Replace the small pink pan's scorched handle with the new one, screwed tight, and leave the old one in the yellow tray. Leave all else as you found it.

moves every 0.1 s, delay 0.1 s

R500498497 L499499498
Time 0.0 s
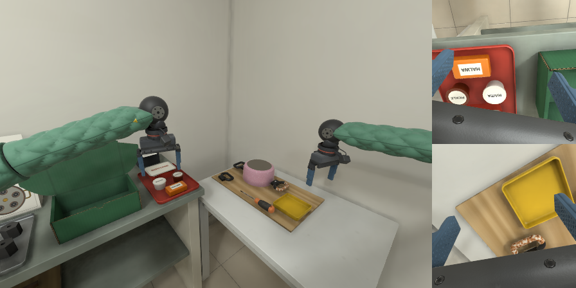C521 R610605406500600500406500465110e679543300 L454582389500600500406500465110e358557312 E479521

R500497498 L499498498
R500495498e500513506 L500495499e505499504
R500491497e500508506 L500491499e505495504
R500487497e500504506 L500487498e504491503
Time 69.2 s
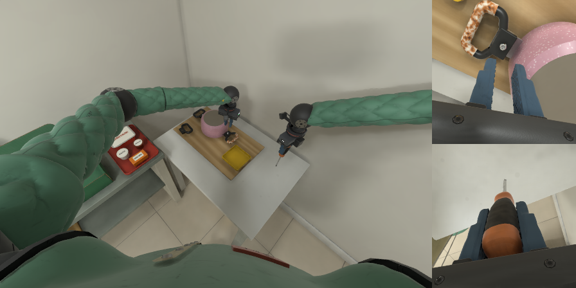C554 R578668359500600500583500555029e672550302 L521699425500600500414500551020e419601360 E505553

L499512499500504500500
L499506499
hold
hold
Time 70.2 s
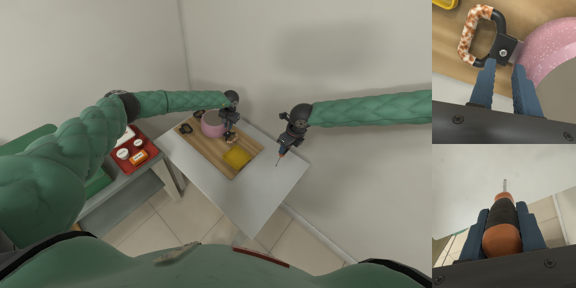C554 R578668359500600500583500555029e672550302 L521704425500600500418500557020e421603360 E505553

hold
hold
L499503499
L499508499
L500515499
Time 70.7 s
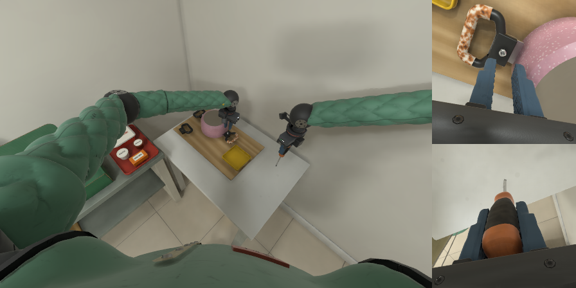C554 R578668359500600500583500555029e672550302 L521704425500600500418500557020e421603359 E505553

L500519500
L500520499
L499516499
L498511499
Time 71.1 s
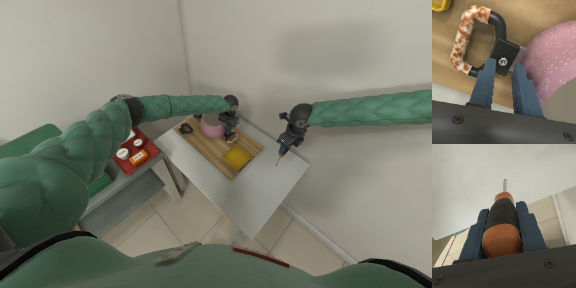C554 R578668359500600500583500555029e672550302 L521711425500600500418500557020e424607358 E505553

R498498498 L499505499
L499501499
hold
R499499499 L499498499500500500480
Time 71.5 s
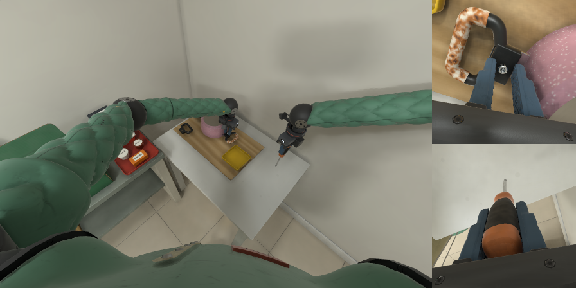C554 R578668359500600500583500555029e672550302 L521716425500600500418500557020e425609357 E505553

hold
hold
hold
hold
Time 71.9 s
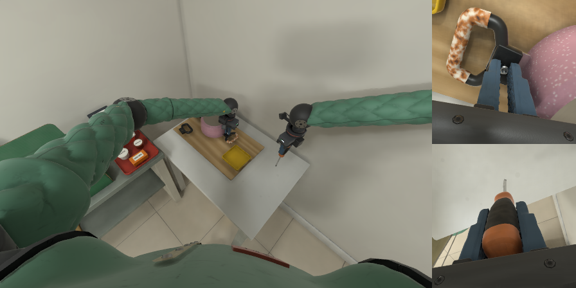C554 R578668359500600500583500555029e672550302 L521716425500600500418500557010e426609357 E505553

hold
hold
hold
L499499499501478500500e510511496
L499499499501456500500
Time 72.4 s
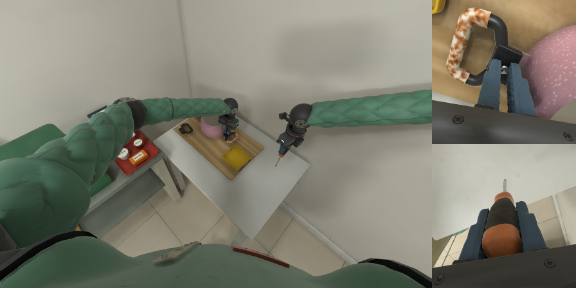C554 R578668359500600500583500555029e672550302 L521716425500600500418500557009e426609357 E505553

L499498499500448500500
L499498499500447499500
L499498499500447499500
L499498499500446500500
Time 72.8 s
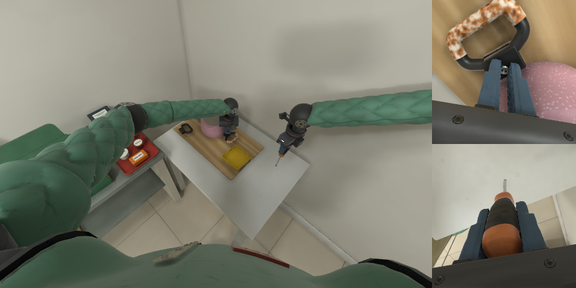C554 R578668359500600500583500555029e672550302 L521716426500600500400500499009e425613355 E505553

L499498499500446500500
L499498499500447500500
L499498499500447500500e511515492
L499499498501448500500
